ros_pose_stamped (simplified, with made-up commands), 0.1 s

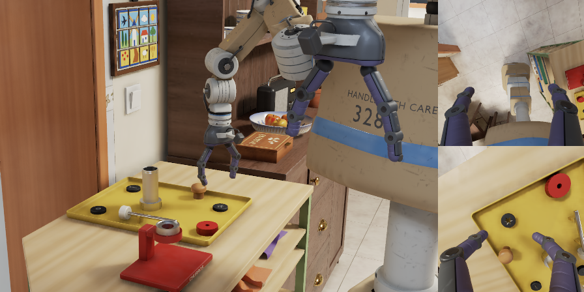R -68 -587 98, 0 0 -100, 99 -13 0, 78, tips 0 -49 146, 0 46 147. L 403 67 434, 0 0 -100, 0 -100 0, 126, tips 0 75 146, 0 -74 147. Base. Camera 1030 451 633, -70 -66 -28, -69 72 2
right_pose: {position: {x: -0.0681, y: -0.5869, z: 0.0980}, orientation: {x: 0.752, y: 0.659, z: 0.002, w: 0.001}}
right_gripper: {position: 0.0784}
right_thumb: {thumb_x: 0.0000, thumb_y: -0.0491, thumb_z: 0.1460}
right_index: {index_x: 0.0000, index_y: 0.0459, index_z: 0.1466}
left_pose: {position: {x: 0.4030, y: 0.0672, z: 0.4342}, orientation: {x: -1.000, y: 0.000, z: 0.001, w: 0.002}}
left_gripper: {position: 0.1261}
left_thumb: {thumb_x: 0.0000, thumb_y: 0.0746, thumb_z: 0.1460}
left_index: {index_x: 0.0000, index_y: -0.0741, index_z: 0.1465}
base: {forward: 0.0000, left: 0.0000, turn_left: 0.000}

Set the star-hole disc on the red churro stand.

right_pose: {position: {x: -0.0691, y: -0.5862, z: 0.0758}, orientation: {x: 0.752, y: 0.659, z: 0.000, w: 0.001}}
right_gripper: {position: 0.0636}
right_thumb: {thumb_x: 0.0000, thumb_y: -0.0463, thumb_z: 0.1465}
right_index: {index_x: 0.0000, index_y: 0.0380, index_z: 0.1460}
left_pose: {position: {x: 0.4034, y: 0.0671, z: 0.4340}, orientation: {x: -1.000, y: 0.000, z: 0.001, w: 0.001}}
